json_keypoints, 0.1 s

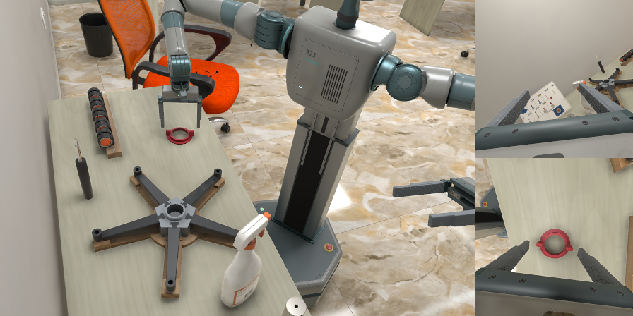R 295 -453 68, 0 1 -100, 63 -78 -1, 126. L 560 404 467, 68 -73 -7, -69 -60 -42, 128. Base. Camera 1264 358 1092, -64 -35 -68, -56 82 9
{"right": {"points": [295.3, -454.1, 187.5, 249.6, -395.7, 68.2, 341.3, -509.6, 66.9]}, "left": {"points": [479.1, 492.0, 475.0, 509.6, 360.0, 435.9, 611.2, 448.2, 497.4]}, "base": [0.0, 0.0, 0.000]}

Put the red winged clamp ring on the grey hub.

{"right": {"points": [291.3, -459.2, 180.4, 245.2, -401.5, 60.9, 336.8, -515.5, 60.0]}, "left": {"points": [480.5, 492.2, 474.1, 511.1, 360.3, 435.0, 612.7, 448.6, 496.5]}, "base": [0.0, 0.1, 0.000]}
